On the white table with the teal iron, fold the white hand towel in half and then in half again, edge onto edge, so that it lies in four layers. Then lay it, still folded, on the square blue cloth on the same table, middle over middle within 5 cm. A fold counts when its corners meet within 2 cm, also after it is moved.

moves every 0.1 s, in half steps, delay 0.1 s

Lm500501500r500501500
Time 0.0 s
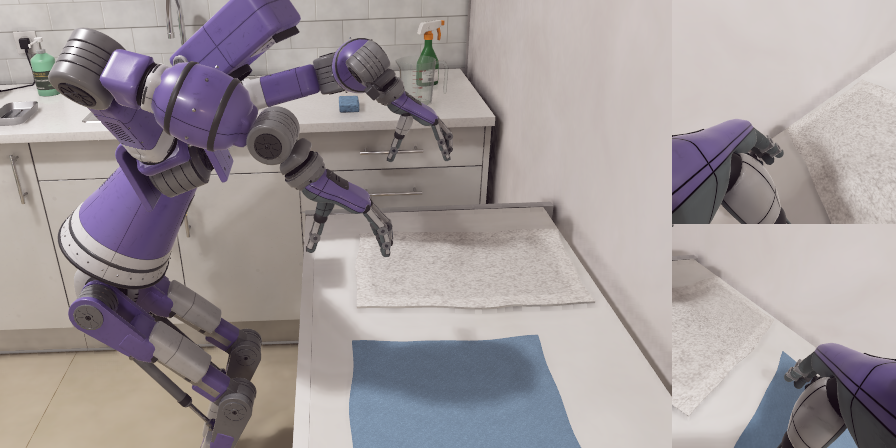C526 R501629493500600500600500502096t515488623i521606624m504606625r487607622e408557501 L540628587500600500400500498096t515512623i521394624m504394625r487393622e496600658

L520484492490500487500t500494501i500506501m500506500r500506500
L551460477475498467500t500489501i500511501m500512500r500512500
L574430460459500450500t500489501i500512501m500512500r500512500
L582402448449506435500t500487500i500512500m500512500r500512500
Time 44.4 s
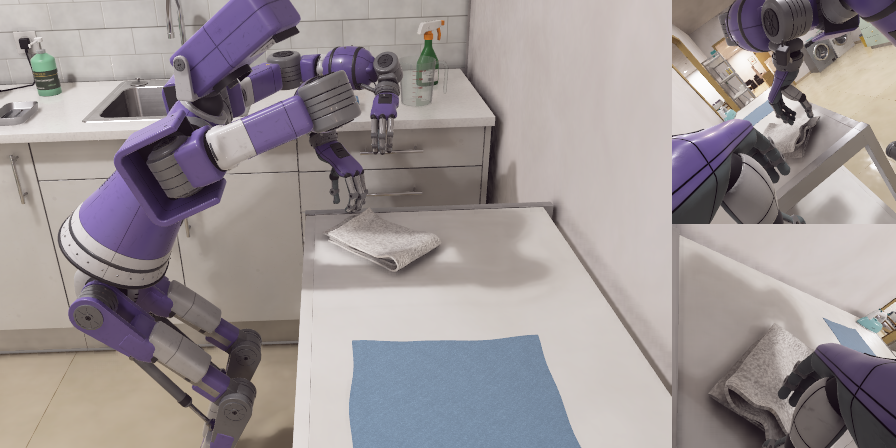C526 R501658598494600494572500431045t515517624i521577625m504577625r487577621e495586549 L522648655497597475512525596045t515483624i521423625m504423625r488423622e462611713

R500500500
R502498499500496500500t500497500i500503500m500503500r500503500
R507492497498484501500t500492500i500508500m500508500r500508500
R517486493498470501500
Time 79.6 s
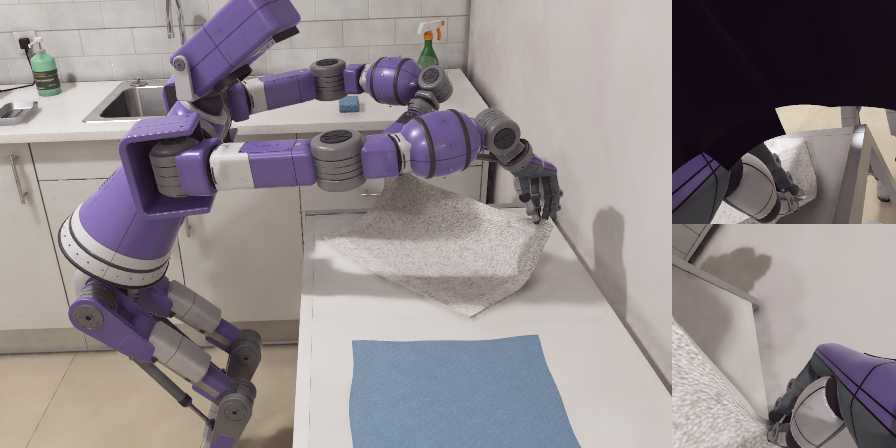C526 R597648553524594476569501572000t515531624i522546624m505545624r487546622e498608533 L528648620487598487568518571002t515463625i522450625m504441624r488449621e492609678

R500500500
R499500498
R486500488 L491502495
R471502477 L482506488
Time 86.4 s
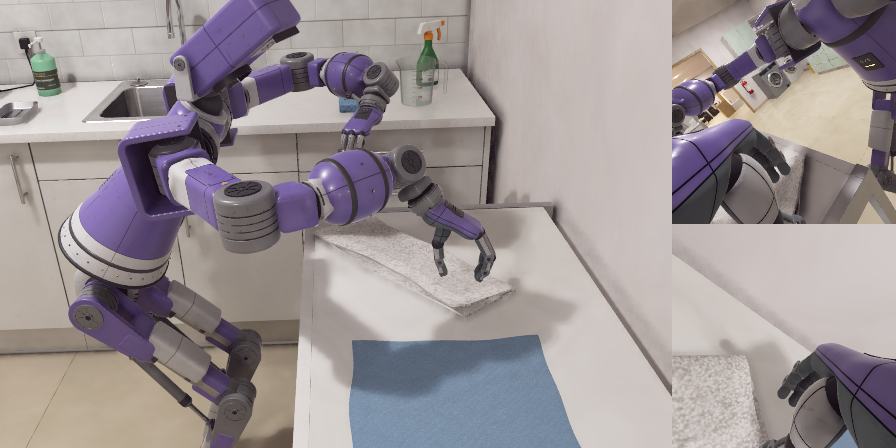C526 R554656516501600491596496473046t515516624i521577625m504577626r487578622e466611485 L507647630491597478539523589045t515483624i521423625m504423625r488423621e469611708

R533506512515554500500e550492537 L545502577498476501500e467506525
R533506512515554500500e547494539 L545502577498476501500e472506521
R531504513515554500500e548496543 L542502575499476503500
R529506512515550500500e540496539 L539500568499478503500
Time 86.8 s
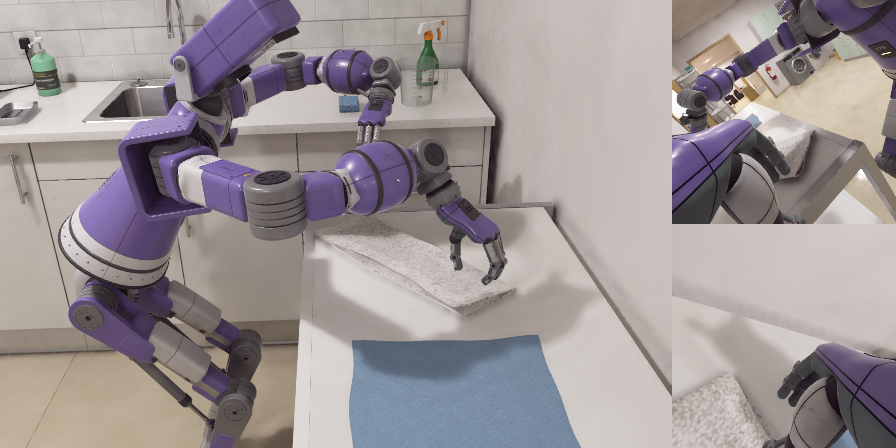C526 R560657519500600503578502438046t515516624i521577625m504577626r487578622e476609494 L517648646494597475523525594045t515483624i521423625m504423625r488423621e464611712

R524506510513542499500e537500537 L535502559500480500500
R518504506508530499500 L525500544500486500500
R510504504504518500500 L513502527500492500500
R505498502502508499500 L506500510500496500500
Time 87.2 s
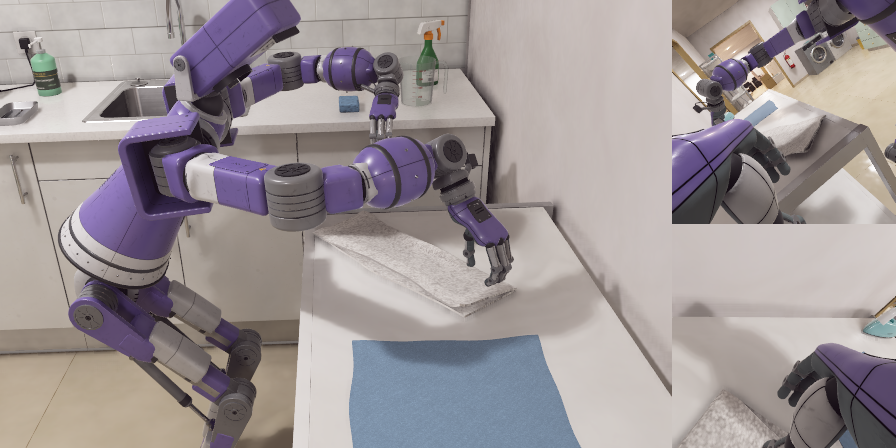C526 R564658521501600510562507422046t515516624i521577625m504577626r487578622e481610499 L522648655496597474513526596045t515483624i521423625m504423625r488423621e462612713

hold
hold
hold
R500518500
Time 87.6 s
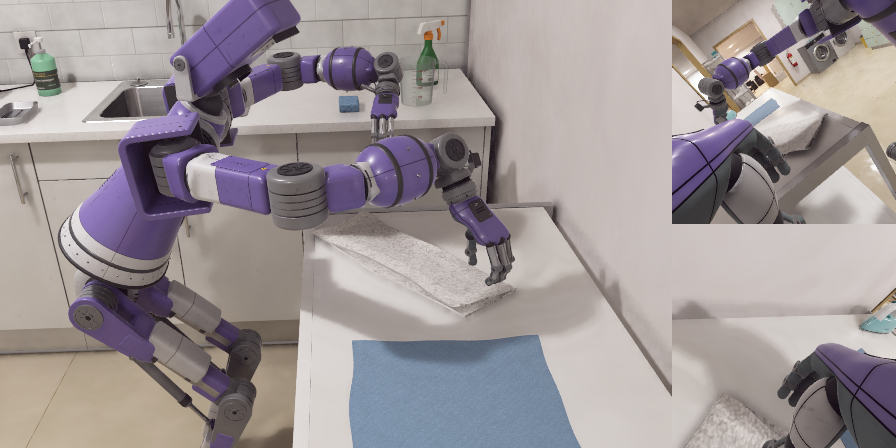C526 R564658521501600510561507421046t515516624i521577625m504577626r487578622e482610500 L522648655496597474512526596045t515483624i521423625m504423625r488423621e462612713

R502536499
R501550497
R501548497
R499538498
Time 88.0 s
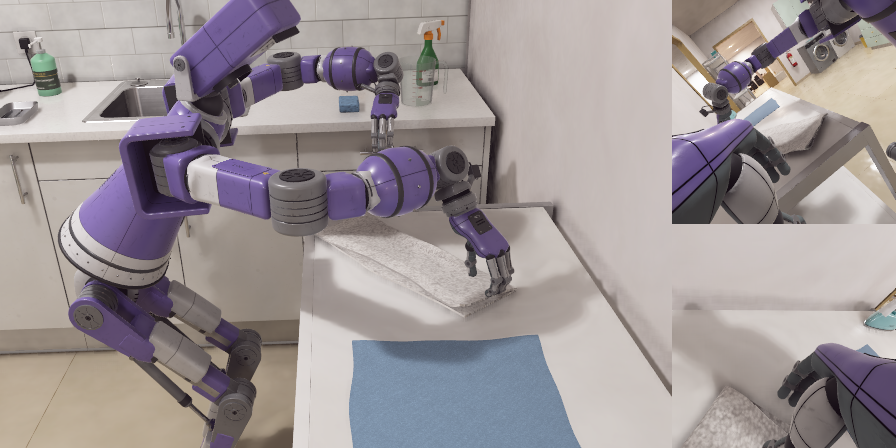C526 R565666521501600509561507421046t515516624i521577625m504577626r487578622e482613499 L522648655497597474512526596045t515483624i521423625m504423625r488423621e462612713

R500528500
R502524499
R502522499
R500512500
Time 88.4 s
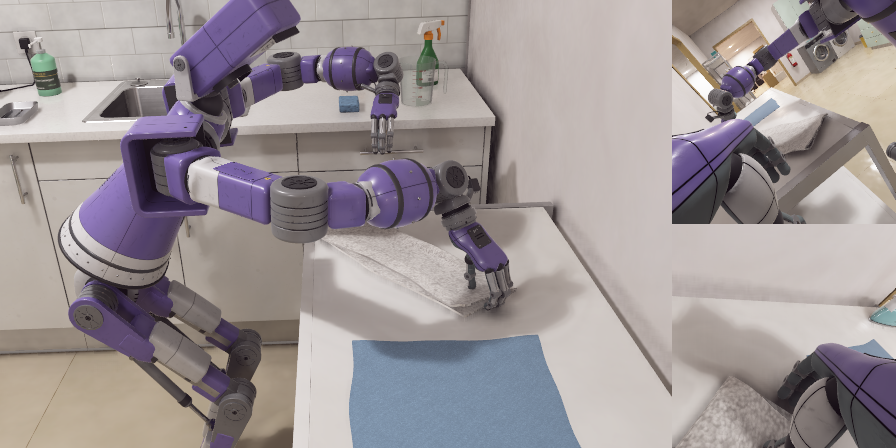C526 R565672521501600510561507421047t515515624i521577625m504577626r487578622e482616500 L522648655497597474512526596045t515483624i521423625m504423625r488423621e462612713

hold
hold
hold
hold
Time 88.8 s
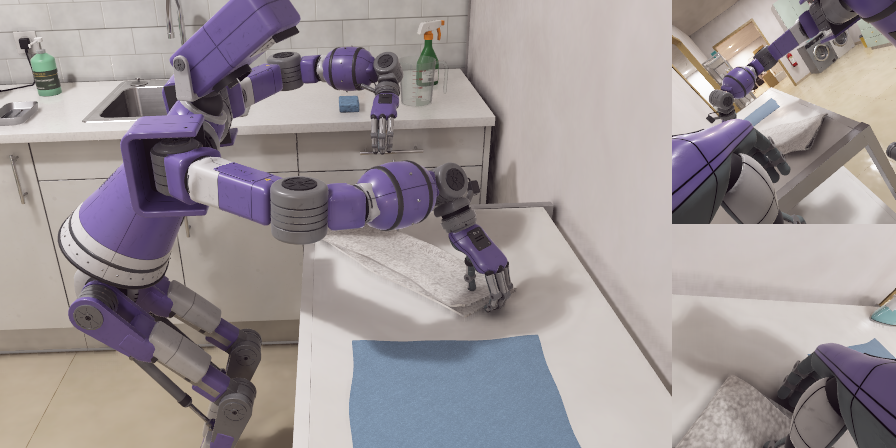C526 R565672521502600510561507421047t515516624i521577625m504577626r487578622e482616500 L522648655497597474512526596045t515483624i521423625m504423625r488423621e462612713

Rt500503500i500497500m500497500r500497500
R500502500t500505500i500495500m500494500r500495500
R500502500501500502500r500495500
Rt500505500i500495500m500494500r500494500
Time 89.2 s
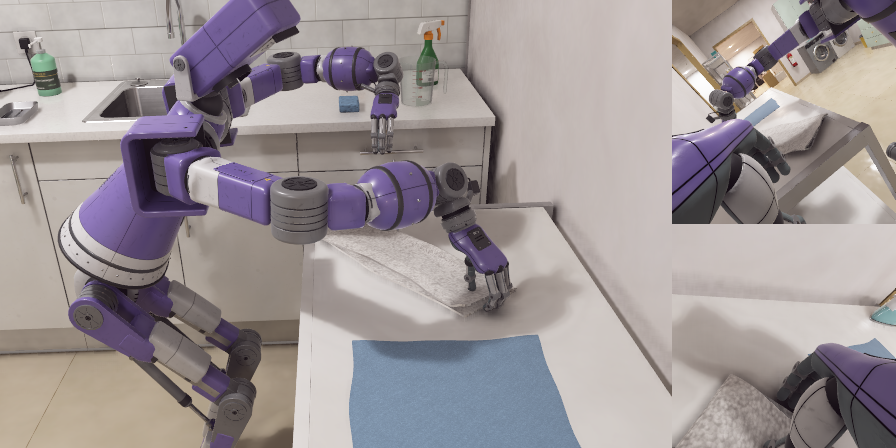C526 R565672521501599510561507421040t515517624i521573625m504573626r487574622e482616500 L522648655497597474512526596045t515483624i521423625m504423625r488423621e462612713

R502502499503500501500t500505500i500495500m500494500r500494500
R502502499503500501500t500505500i500495500m500494500r500494500
R500504500503500503500t500505500i500495500m500494500r500494500
R500504500t500506500i500495500m500494500r500494500
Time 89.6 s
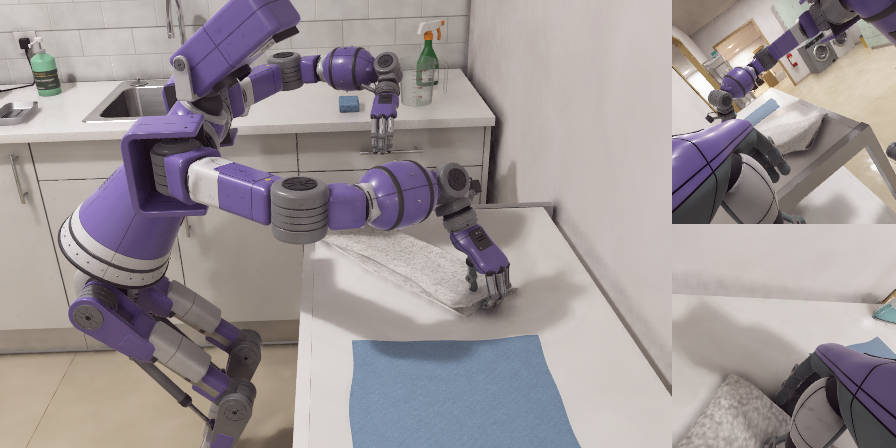C526 R565672521500599512561510422032t515520625i521568626m504566626r487567622e482616500 L522648655497597474512526596045t515483624i521423625m504423625r488423621e462612713

R500502500503500503500t500507500i500495500m500494500r500494500
R501502497503500503500t500507499i500494499m500493499r500494500
R501504497504500505500t500508499i500493499m500493499r500494500
R502504499506500504500t500509499m500493499r500494500
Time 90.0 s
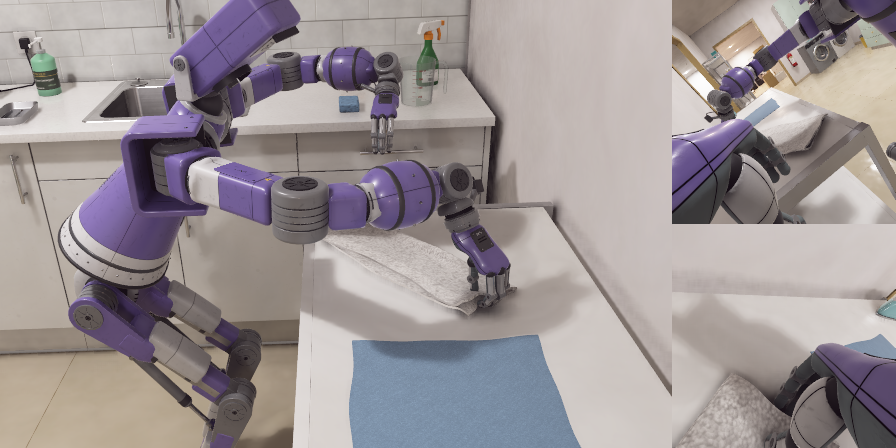C526 R565672521497599515561513422023t515523625i522562625m504560626r487560622e482616500 L522648655497597474512526596045t515483624i521423625m504423625r488423621e462612713

R500504500507500506500t500503499i499496500m500494499r500494500
R499504498i499496500m500493499r500494500
R499506498i500496500m500494499r500494500
Ri500495500m500494500r500494499
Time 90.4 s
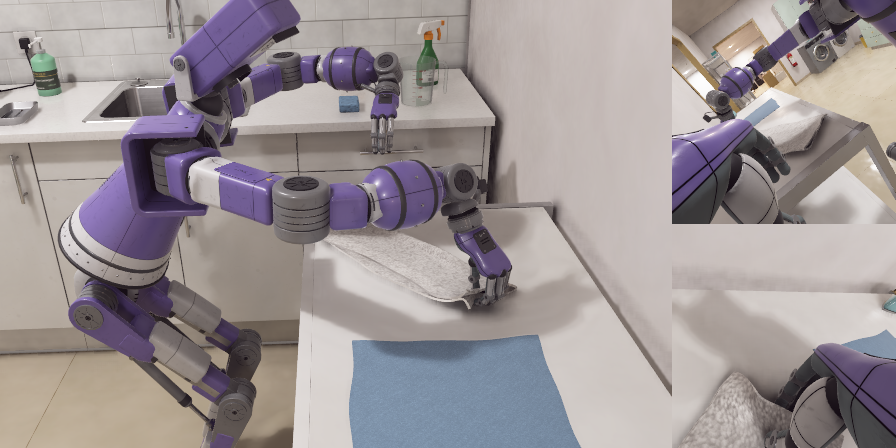C526 R565672521495598518561517422016t516524624i521558625m504554626r487553622e483616500 L522648655497597474512526596045t515483624i521423625m504423625r488423621e462612713

Rt499502500i500495500m500494499r500494499
Ri500495500m500494499
Ri500495500
Ri500495500
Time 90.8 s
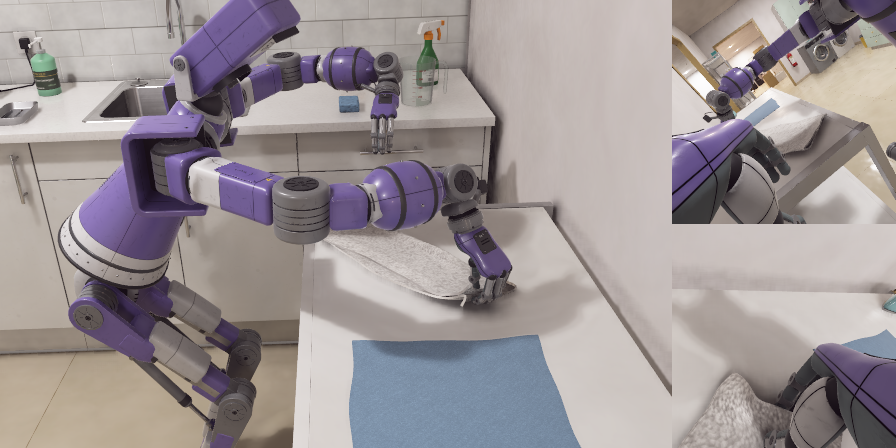C526 R565672521495598518561517422011t516524625i521552626m503548625r487547621e483616500 L522648655497597474512526596045t515483624i521423625m504423625r488423621e462612713

Ri500494499
Rt499512498m501497499
Rt500520496i499492497m501495498
Rt501526493i499489495m501493497
